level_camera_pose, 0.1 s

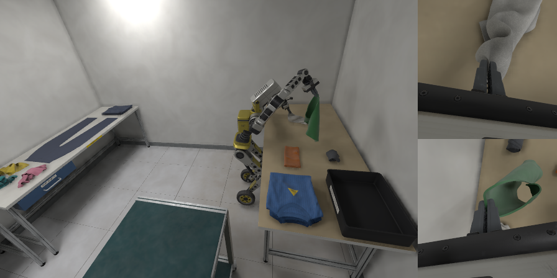R 760 635 1458, 54 83 -14, -84 51 -20, 3. L 767 1016 1956, 51 85 -12, -23 0 -97, 4. Base. Camera 1913, -7 54 84, 99 13 0
R690659615554583486416551480003 L692754739551585488477500403004 B500500500

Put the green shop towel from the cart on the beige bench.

R690659615554583485416550478002 L689757740549586488476500403001
